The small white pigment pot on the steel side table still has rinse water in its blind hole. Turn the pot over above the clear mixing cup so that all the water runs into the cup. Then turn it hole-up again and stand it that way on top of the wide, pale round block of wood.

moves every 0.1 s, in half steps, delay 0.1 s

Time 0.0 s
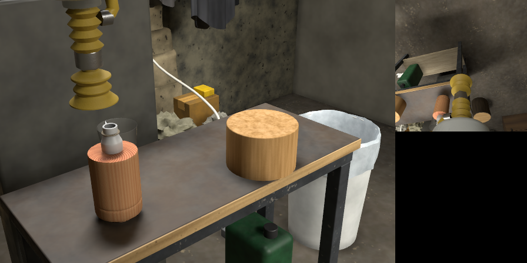C525 R487524305500600500422500437040e509485300

hold
R500504514497502502500
R502510538493508507500
R505520567488514511500
R506528590483520514500
R505532606480524516500
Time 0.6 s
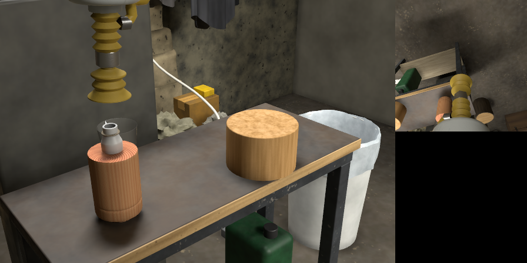C525 R488527314494600494418492443040e512487308

R505534610479526519500
R506536612478528520500
R505538613478528520500
R504538611476528519500
R504540611476528519500
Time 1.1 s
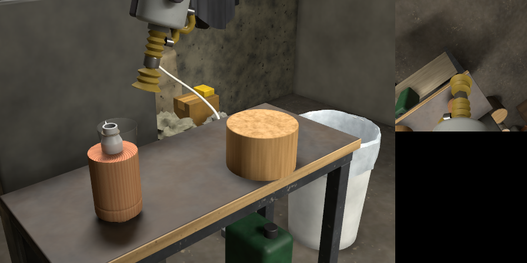C525 R489536344474594478411468469040e522498340

R505540613475530520500
R505542610475532520500
R504544611473532521500
R501546611471534522500
R499548612470534523500
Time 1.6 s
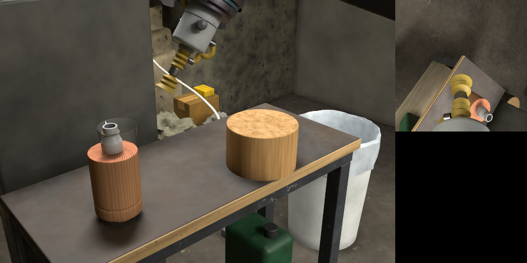C525 R491547373449580468415448504040e533513370

R499550608470536523500
R498552606465538524500
R496554604462540526500
R491556601459540528500
R487560591454542529500
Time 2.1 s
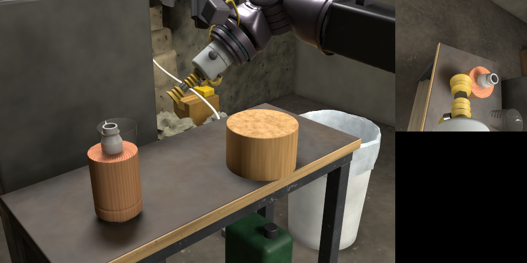C525 R490561402423555468437439548040e543534396

R483558575452542528500
R481554557452540528500
R479546536457534525500
R481536518465526519500
R486520505476516511500
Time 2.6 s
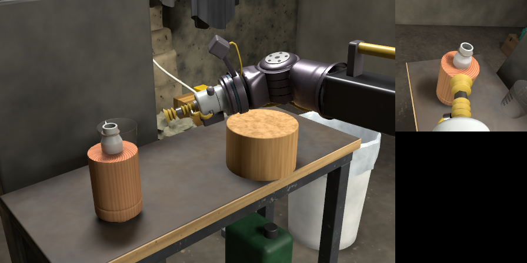C525 R486575417404522482474457586040e548561407

hold
R499502498498502501500
hold
hold
R489506498
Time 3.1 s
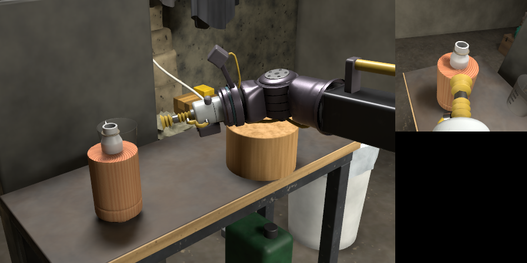C525 R485577418403517486480463591040e548567405

R475518495
R459526494
R451526492500500500460
R451520492
R458512492
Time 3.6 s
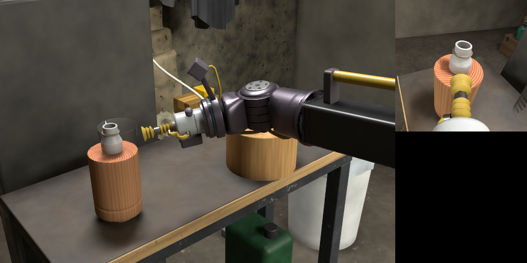C525 R476582416403517486480463591040e541571405

R469504494
R479500498
R483500497
R486500497
R489500498
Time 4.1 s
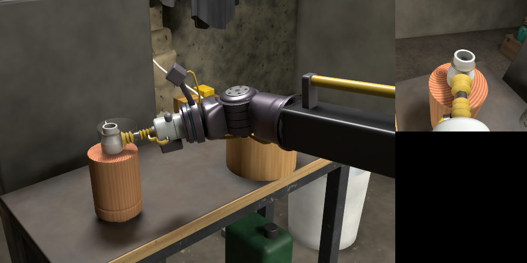C525 R469583415403517486480463591000e533572404

R492500498
R494498499
hold
R500492500
R502486499
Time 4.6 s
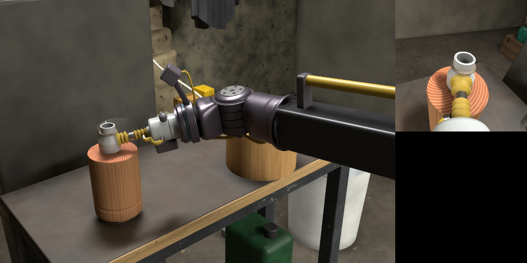C525 R467583415403517486480463591000e531572404

R502480499
R500476500
R500480500501500502500
R500490500
hold
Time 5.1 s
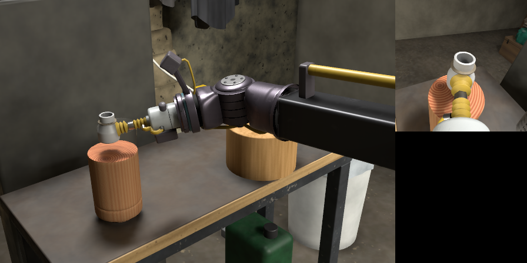C525 R467578415402517486480462590000e532568404

hold
R499500503
R497498517
R492498534499500498500
R488498557
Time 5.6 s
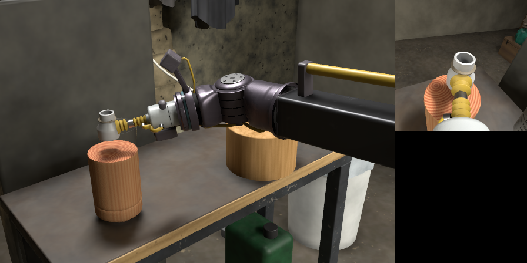C525 R467578417402517486481462590000e531568405

R485500573
R484502583500498500500
R484504586
R482508587
R481512588
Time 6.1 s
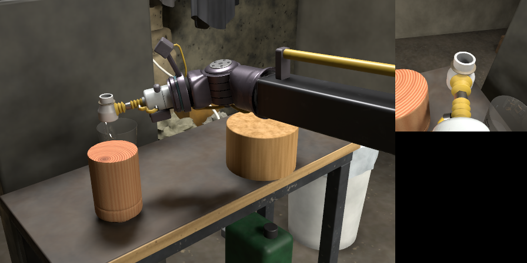C525 R463578437403518485479463590000e527568424

R482514587
R482518587
R485524581
R487530572500498500500
R489530554
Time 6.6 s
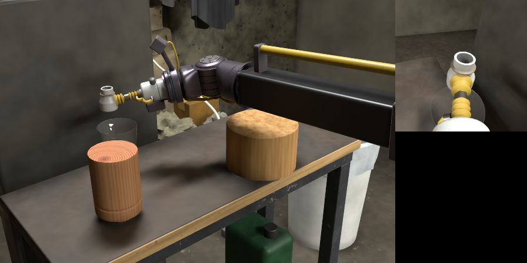C525 R459583460403518485479463590000e522572446

R493528536
R499518516
hold
R500500500
hold
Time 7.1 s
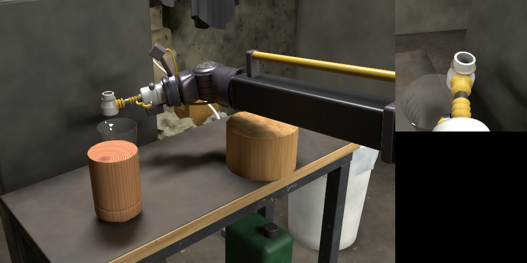C525 R458588466403518484478463590000e520577454

R500500500504500499500
R500500500519498504500
R499500498540494509500
R501502497567488512500
R502502496585484514500
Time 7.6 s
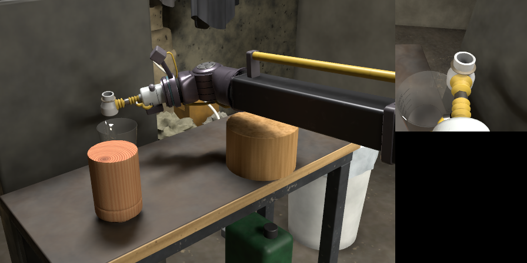C525 R458588466403517485478445580000e520577454

R505502497588484515500
R503502498585484514500
R502502499575486514500
R500502500566488511500
R500502500560490510500
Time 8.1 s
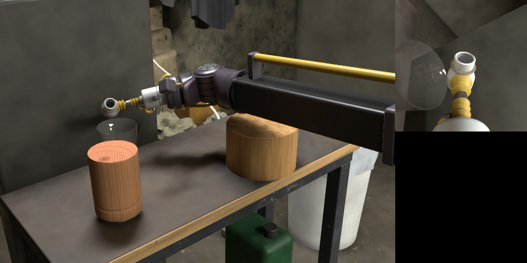C525 R458589466403517485480404518000e520578453

R500500500558490511500
R500500500558490511500
R500500500557490509500
R501498497557490509500
R499498496557488509500
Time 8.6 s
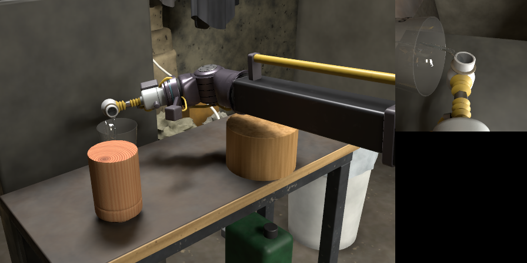C525 R458589466403517485489407465000e520578453

R499498496557488509500
R501500494560490510500
R503498493567488512500
R502496492575486514500
R500494490585484514500
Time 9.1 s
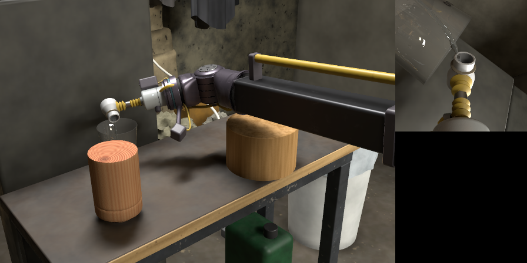C525 R458589464403517484502440420000e521578452

R501494487593484516500
R502494489599484517500
R503496491593484516500
R503496493577486513500
R501498497557490509500
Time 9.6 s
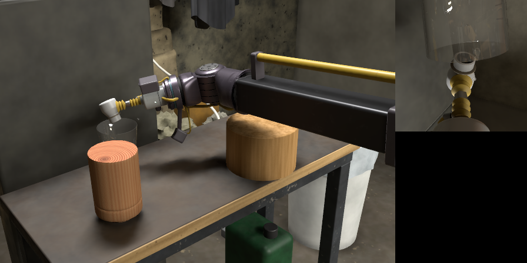C525 R459587461403517485518519404000e521577449

R499500498531494506500
R499500498511498502500
hold
R500500500
hold
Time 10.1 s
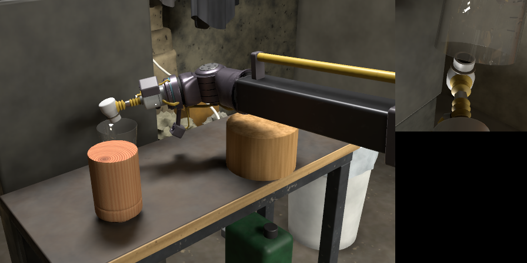C525 R459587461403517485521538410000e521576449

hold
hold
hold
R500500500478504496500
R500500500453508491500
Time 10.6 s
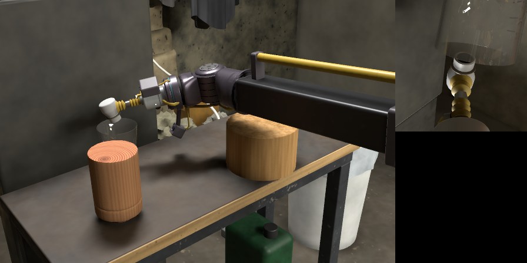C525 R459587461403517485521537409000e521576449

R500500500428512487500
R500500500411516483500
R500500500401518483500
R500498500399518484500
R500500500398518482500
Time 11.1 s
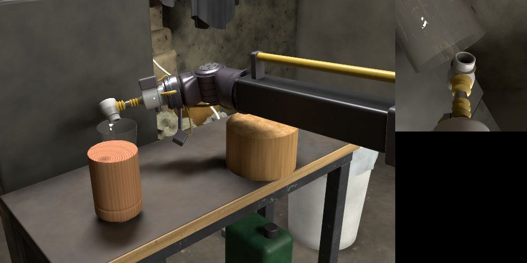C525 R459587461403518485508464407000e521576449

R500500500398518482500
R503496501401518483500
R507490500401518483500
R512486499400518481500
R517482500400518481500
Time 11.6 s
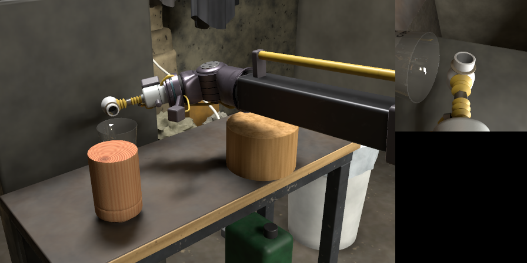C525 R460586461403518485487405472000e522575449

R524480500399518484500
R533476499398518482500
R539478500398518482500
R543478499401516483500
R555480499409514485500
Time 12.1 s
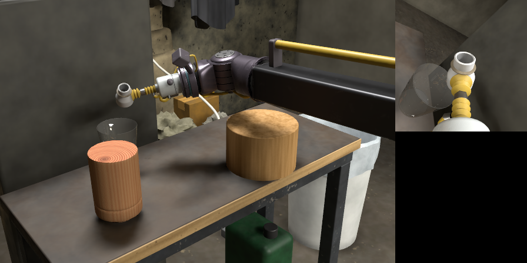C525 R468581461403518484476424560000e528571449

R574478498425512486500
R592480500449508489500
R605486498475502495500
R615492498493498500500
R620496498
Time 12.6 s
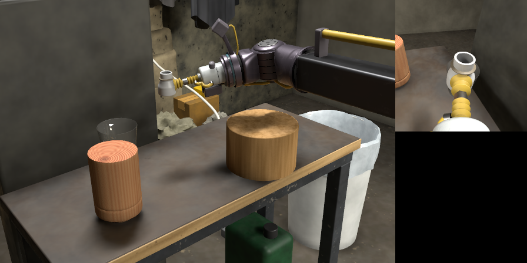C525 R490576460403518482477463590000e547566448

R623502498500496500500
R620508498
R618516499500496500500
R615524498
R601530499
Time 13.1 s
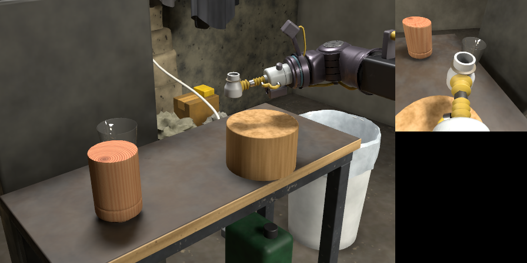C525 R522578459404517480474463589000e576567447

R577532498500498500500
R546524500
R522514500
hold
hold
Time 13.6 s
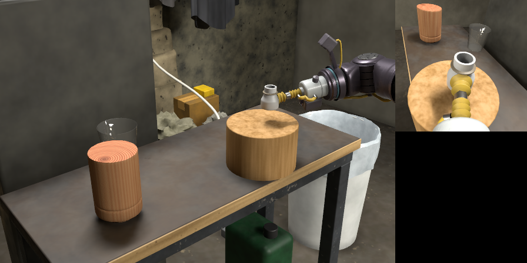C525 R537584459404517479474463589000e592573446

hold
R500508500
R500520500
R500528500
R499528498502500499500
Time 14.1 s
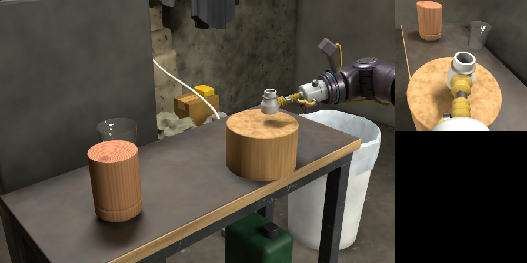C525 R536587459404517479474463589000e592576446

R501522497
R502518499
R500510500
hold
hold
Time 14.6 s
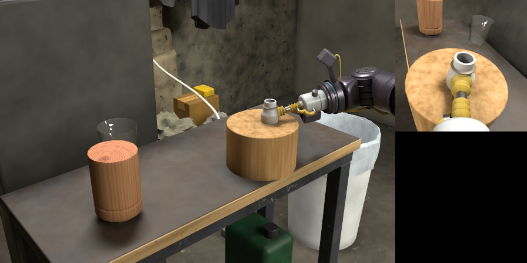C525 R537591459404518479473462589000e592579446

R500502500500500500530
hold
hold
hold
hold
